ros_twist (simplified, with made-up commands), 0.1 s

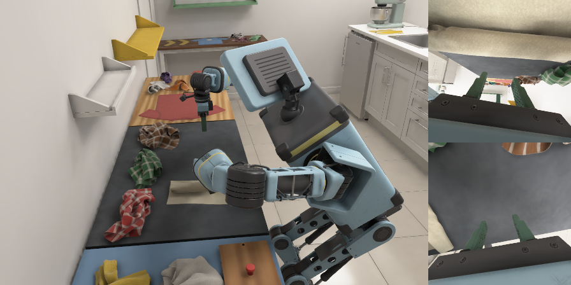R 455 -320 941, -1 -1 -100, 0 -100 1, 56. L 451 -52 878, -1 -81 -58, 99 -10 12, 53. Base. Camera 476 1108 1600, -4 -88 -46, -100 7 -4

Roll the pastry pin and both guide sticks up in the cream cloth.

right_twist: {linear: {x: 0.000, y: 0.000, z: 0.000}, angular: {x: 0.00, y: 0.00, z: 0.00}}
right_gripper: {position: 0.056}
left_twist: {linear: {x: -0.003, y: 0.034, z: 0.035}, angular: {x: 0.47, y: -0.31, z: -0.31}}
left_gripper: {position: 0.056}
cmd_vel: {linear: {x: 0.000, y: 0.000}, angular: {z: 0.00}}
